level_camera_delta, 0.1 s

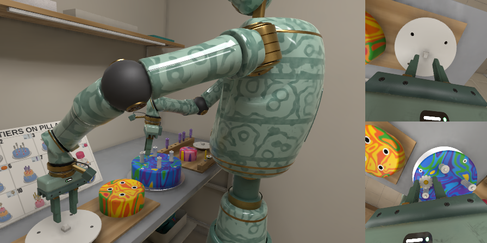R -132 337 913, -13 99 -4, -25 1 97, 32. L -301 397 551, 0 100 0, -51 0 -86, 36. Base. Camera 1292, 1 21 98, 100 -6 0

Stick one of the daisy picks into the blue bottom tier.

R487513490500500502494 L500500500 B500500500
